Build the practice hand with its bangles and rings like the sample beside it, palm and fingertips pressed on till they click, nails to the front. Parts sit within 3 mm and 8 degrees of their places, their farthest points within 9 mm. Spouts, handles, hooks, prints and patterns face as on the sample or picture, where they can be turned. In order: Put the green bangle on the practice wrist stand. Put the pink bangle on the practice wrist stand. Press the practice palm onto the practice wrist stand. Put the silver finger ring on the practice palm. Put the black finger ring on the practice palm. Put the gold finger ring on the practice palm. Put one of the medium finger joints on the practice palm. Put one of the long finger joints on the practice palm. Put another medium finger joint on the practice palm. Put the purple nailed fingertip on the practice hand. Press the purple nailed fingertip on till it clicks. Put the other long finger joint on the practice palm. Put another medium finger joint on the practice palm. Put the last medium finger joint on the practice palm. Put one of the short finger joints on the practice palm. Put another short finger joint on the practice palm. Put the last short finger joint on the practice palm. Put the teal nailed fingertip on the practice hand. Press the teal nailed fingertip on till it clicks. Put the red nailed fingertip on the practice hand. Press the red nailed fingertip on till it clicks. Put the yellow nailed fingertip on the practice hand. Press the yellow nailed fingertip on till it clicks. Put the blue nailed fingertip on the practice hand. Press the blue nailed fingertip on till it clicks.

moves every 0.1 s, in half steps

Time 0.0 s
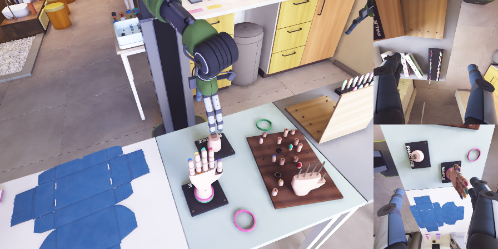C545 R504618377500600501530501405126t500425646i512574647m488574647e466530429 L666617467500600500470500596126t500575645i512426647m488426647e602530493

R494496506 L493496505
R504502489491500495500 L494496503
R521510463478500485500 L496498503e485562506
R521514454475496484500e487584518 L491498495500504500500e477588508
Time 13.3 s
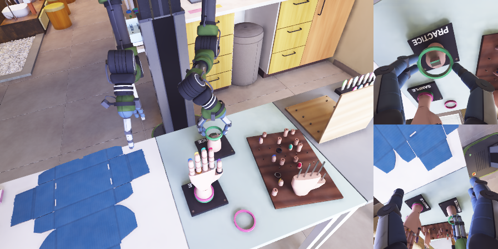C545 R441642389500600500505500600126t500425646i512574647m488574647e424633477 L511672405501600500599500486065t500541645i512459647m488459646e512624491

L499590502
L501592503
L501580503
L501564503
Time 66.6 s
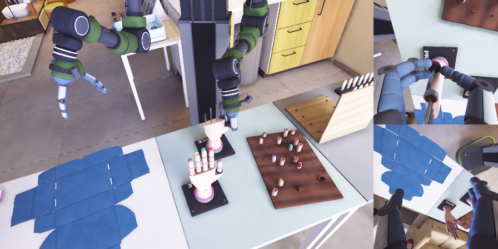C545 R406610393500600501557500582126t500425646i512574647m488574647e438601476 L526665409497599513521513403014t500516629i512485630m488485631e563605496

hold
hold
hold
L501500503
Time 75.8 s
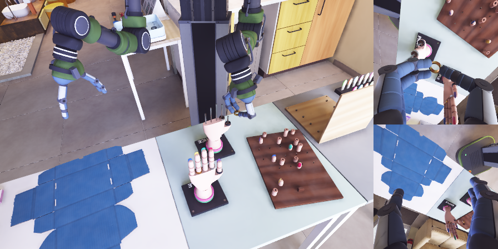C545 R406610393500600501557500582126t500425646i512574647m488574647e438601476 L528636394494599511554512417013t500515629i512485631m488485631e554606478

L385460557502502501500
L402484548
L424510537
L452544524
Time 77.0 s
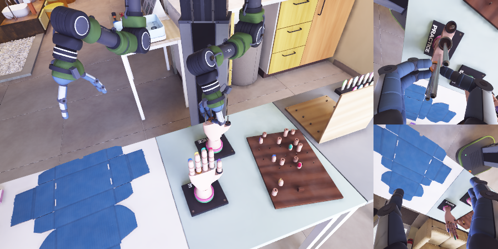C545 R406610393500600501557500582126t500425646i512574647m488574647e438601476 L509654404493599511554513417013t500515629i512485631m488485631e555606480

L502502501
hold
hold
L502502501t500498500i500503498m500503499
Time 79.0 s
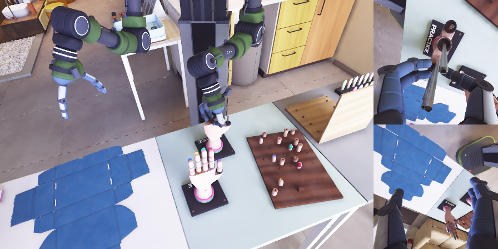C545 R406610393500600501557500582126t500425646i512574647m488574647e438601476 L509655403493599511554513417015t500517629i512485630m488485631e556606480

Lt500503500i500497500m500497500
Lt500504500i500495500m500496500
Li500497500m500496500
hold
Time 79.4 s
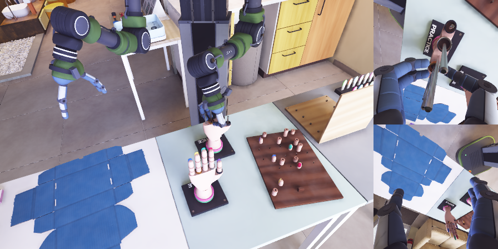C545 R406610393500600501557500582126t500425646i512574647m488574647e438601476 L509656403493599511554513417023t500521629i512481630m488481631e556606480

hold
L503488502
L503470502
L502440501
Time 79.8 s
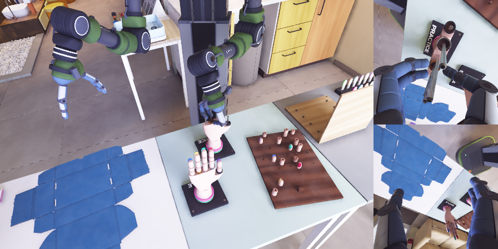C545 R406610393500600501557500582126t500425646i512574647m488574647e438601476 L509653403493599511554513417024t500521629i512481631m488480631e556606480

L501408503
L499396502
L501404503
L501432503
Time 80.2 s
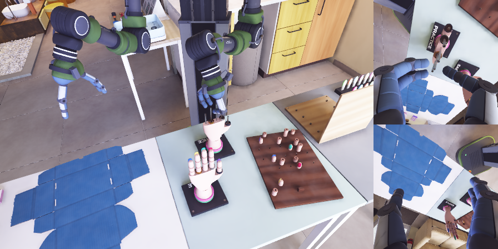C545 R406610393500600501557500582126t500425646i512574647m488574647e438601476 L509638403493599511554513417024t500521629i512481631m488480631e554606478

L501460503
hold
hold
hold
L502500501
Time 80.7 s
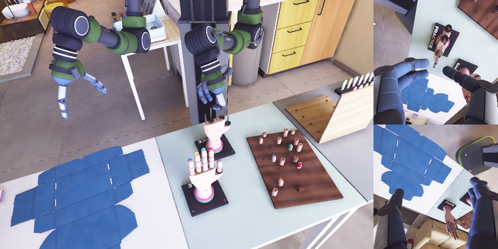C545 R406610393500600501557500582126t500425646i512574647m488574647e438601476 L509634403493599511554513417024t500521629i512481631m488480631e553606477

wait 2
Lt500502502i500498502m500498502
Lt500514512i500486511m500487511
Lt500534518i500467517m500467517
Lt500545513i500458513m500459513
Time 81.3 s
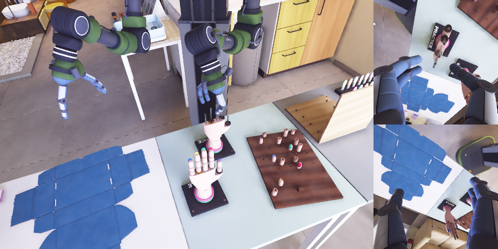C545 R406610393500600501557500582126t500425646i512574647m488574647e438601476 L509635403493599511554513417069t500544645i512458646m488458646e553606477

Lt500538504i500464505m500464505
Lt500521499m500480500
Lt500509498i500488498m500487498
hold
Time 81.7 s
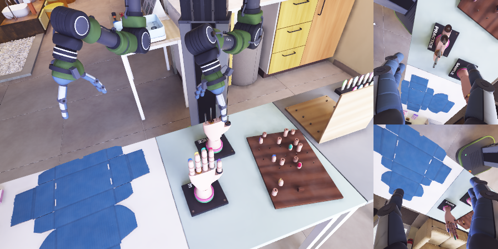C545 R406610393500600501557500582126t500425646i512574647m488574647e438601476 L509635403493599511554513417126t500574646i512429647m488428647e553606477

hold
L502488501t500492500i500509500m500509500
L503476499t500488500i500513500m500512500
L508466493t500488500i500512500m500511500
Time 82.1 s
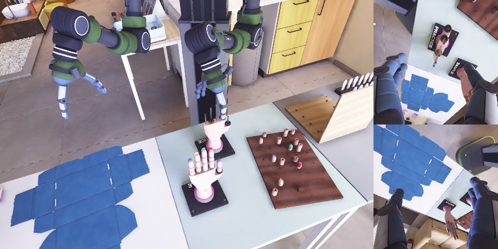C545 R406610393500600501557500582126t500425646i512574647m488574647e438601476 L509633403493599511554513417111t500565646i512438647m488437647e552606476

L514464487500502500500t500489500i500511500m500510500
L521464480t500489500i500512500m500511500
L527466472t500489500i500512500m500511500
L536480461500502500500t500489500i500512500m500511500
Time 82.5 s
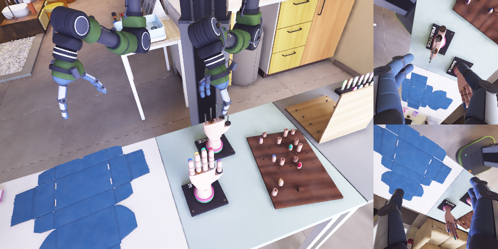C545 R406610393500600501557500582126t500425646i512574647m488574647e438601476 L512627399493599511553513416085t500552646i512451647m488449647e551606473

L546496450t500489500i500512500m500511500
L553514443500502500500t500489500i500512500m500511500
L558526438498504499500t500489500i500512500m500511500
L558536438t500488500i500512500m500512500
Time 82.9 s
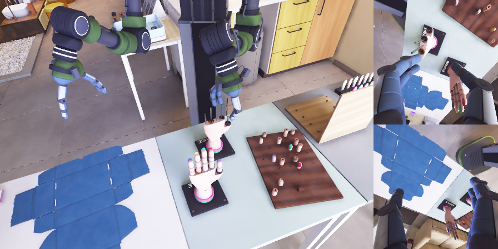C545 R406610393500600501557500582126t500425646i512574647m488574647e438601476 L521629390493599512552513415058t500538646i512466647m488462647e550606470

L558542438t500488500i500511500m500512500
L557546440498502499500t500493500i500505500m500511500
L554550441498504499500t500494500i500504500m500506500
L553552443t500497499m500502499
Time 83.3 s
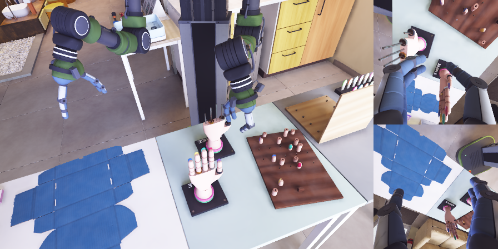C545 R406610393500600501557500582126t500425646i512574647m488574647e438601476 L530637380494599512550513414038t500528646i512473647m488473647e550606467

L552556444t500497499i500503499m500501499
L552556444497502501500t500498500i500501500m500502500
L551558446497504501500
L551560446
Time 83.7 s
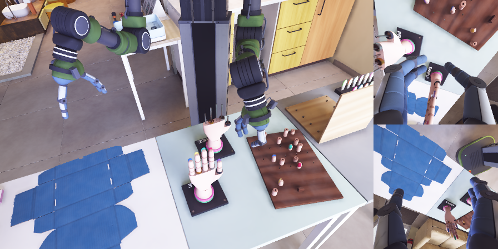C545 R406610393500600501557500582126t500425646i512574647m488574647e438601476 L538647371494599512549513414034t500526646i512475647m488475647e551605463

L550560448498504499500
L548562447
L547562449498504499500
L547564449
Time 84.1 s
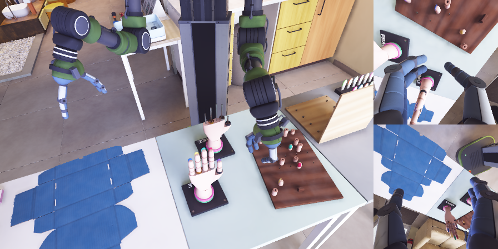C545 R406610393500600501557500582126t500425646i512574647m488574647e438601476 L546657362494599512547513413034t500526646i512475647m488475647e552604457

L546564450
L546566450498502499500
L545566452498504499500
L541566456
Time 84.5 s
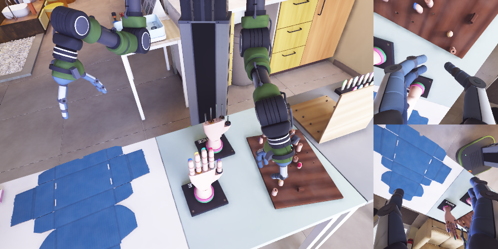C545 R406610393500600501557500582126t500425646i512574647m488574647e438601476 L553668353495599512546513412034t500526646i512475647m488475647e553602450

L539562460
L533558466
L527552472
L521544480499502502500
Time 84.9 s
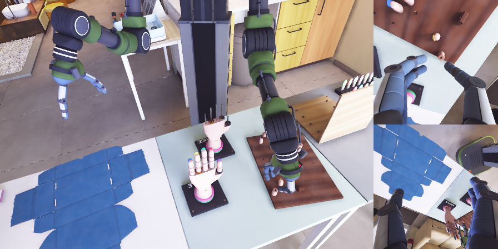C545 R406610393500600501557500582126t500425646i512574647m488574647e438601476 L558678347495599512545513412034t500526646i512475647m488475647e554599442

L514534487
L508522493
L504510497498500499500
hold
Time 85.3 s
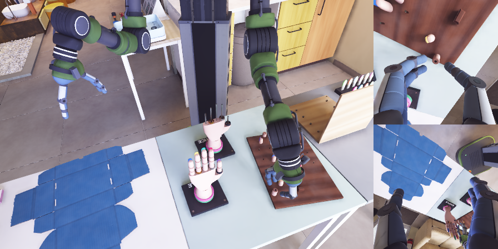C545 R406610393500600501557500582126t500425646i512574647m488574647e438601476 L560681346494599511544513411034t500526646i512475647m488475647e555597438

hold
hold
L499508502t500495500i500504500m500505500
L499518502i500505500
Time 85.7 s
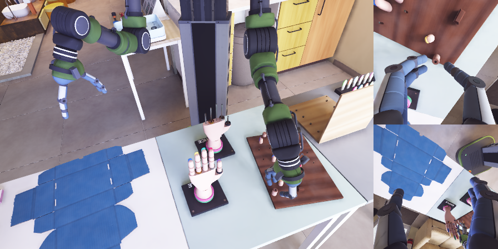C545 R406610393500600501557500582126t500425646i512574647m488574647e438601476 L560682346495599511544512411030t500524646i512476647m488477647e555597438

L499532502t500494500i500505500m500506500
L499540502t500494500i500505500m500506500
L499536502t500494500i500505500m500506500
L501528503t500494500i500505500m500506500
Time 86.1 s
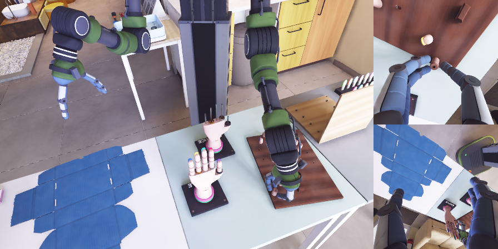C545 R406610393500600501557500582126t500425646i512574647m488574647e438601476 L560688346495599511544512411018t500517646i512482647m488483647e555595435

L501516503t500494500i500505500m500506500
Lt500494500i500505500m500506500
Lt500499500i500505500m500501500
Lt500498499i500502499m500503499
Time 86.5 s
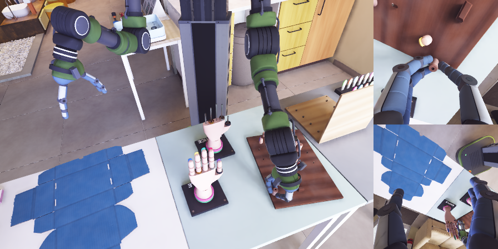C545 R406610393500600501557500582126t500425646i512574647m488574647e438601476 L560690346495599511544512411009t500513646i512486647m488488647e555595434

Lt500493497i500505498m500505498
L499496502t500491496i500505497m500507497
L499484502
L498466503i500506498
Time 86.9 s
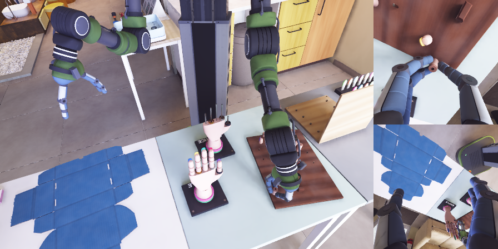C545 R406610392500600501557500582126t500425646i512574647m488574647e438601476 L560689346495599511544512411006t500511645i512486646m488489647e555595434

L493440517500502500500
L484418532500506500500
L473408556500510500500
L462406575500514500500t500492497i500507497m500507497
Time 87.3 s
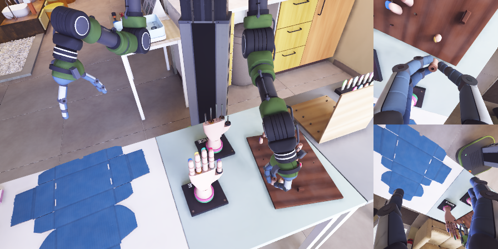C545 R406610393500600501557500582126t500425646i512574647m488574647e438601476 L557677351495599511541512410006t500511645i512486647m488489647e554600444

L455412592500516500500t500491496i500508497m500508497
L449418602502518501500t500490496i500509497
L446426607502518501500m500508497
L444430608502518501500
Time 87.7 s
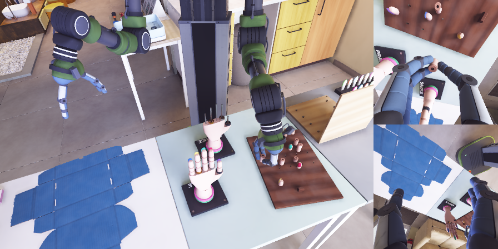C545 R406610393500600501557500582126t500425646i512574647m488574647e438601476 L549664367496599511533512406006t500511645i512487646m488489646e553605461

L444436611502518501500
L442440612502518501500
L442444614502518501500
L441448616502518501500
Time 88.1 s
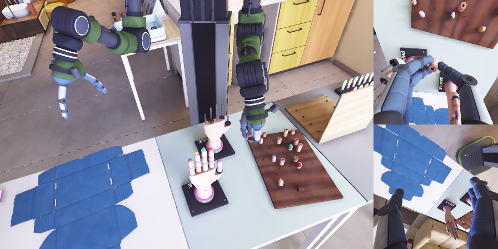C545 R406610393500600501557500582126t500425646i512574647m488574647e438601476 L539654384498599511523512403006t500511645i512487646m488489646e554606477

L440452618502518501500
L440458618502516501500
L442466614502516501500
L447476606502514501500
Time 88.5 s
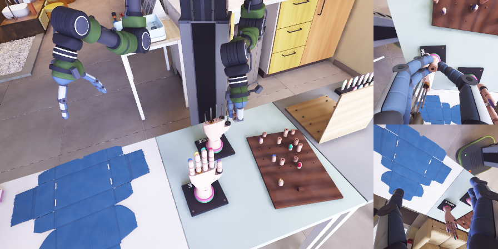C545 R406610393500600501557500582126t500425646i512574647m488574647e438601476 L529647403499599512514512402006t500511645i512487646m488489646e559606491

L457490584
L471504559
L485508535500502500500t500492497i500507497m500507497
Lt500494498i500506498m500506498
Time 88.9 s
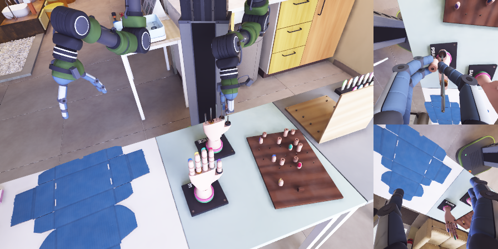C545 R406610393500600501557500582126t500425646i512574647m488574647e438601476 L525648412499599512511512401006t500511645i512487646m488489646e565604497

hold
hold
L499500502502500501500
hold
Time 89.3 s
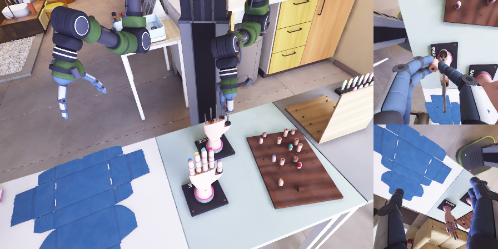C545 R406610393500600501557500582126t500425646i512574647m488574647e438601476 L524648412499599512511512401006t500511645i512487646m488489647e565604498

hold
hold
L503500495498500499500
L505500487
L506502481497500498500
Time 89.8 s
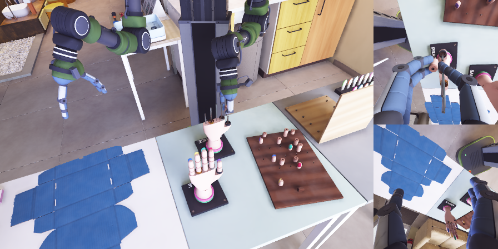C545 R406610393500600501557500582126t500425646i512574647m488574647e438601476 L525648412499599512511512401006t500511645i512487646m488489647e565604497

L506504478497500498500
L505506482
L504508489
L502510497
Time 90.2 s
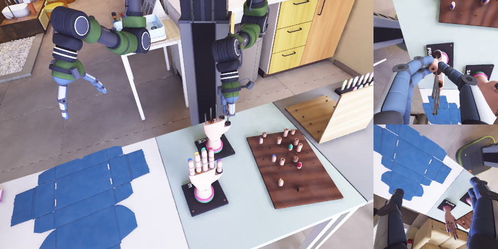C545 R406610393500600501557500582126t500425646i512574647m488574647e438601476 L525649408500599511511511401006t500511645i512487646m488489647e563605495

L500514500
hold
hold
hold
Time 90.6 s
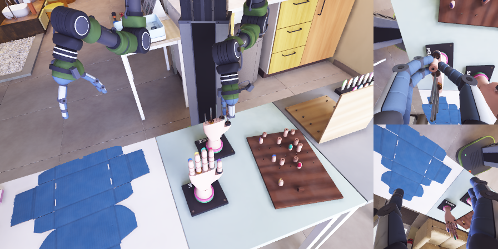C545 R406610393500600501557500582126t500425646i512574647m488574647e438601476 L525651408500599511511511401006t500511645i512487646m488489647e563605496

L502500501
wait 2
L501510503
L501522503
L503534504
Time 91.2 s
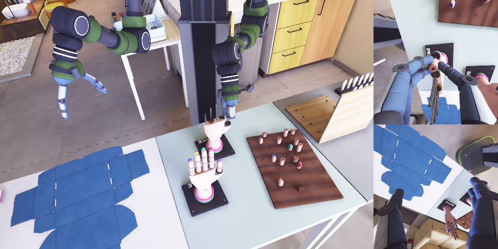C545 R406610393500600501557500582126t500425646i512574647m488574647e438601476 L526652408500599511511511401006t500511645i512487646m488489647e563605496

L503540504501500498500
L503538504
L503532504
L501520503
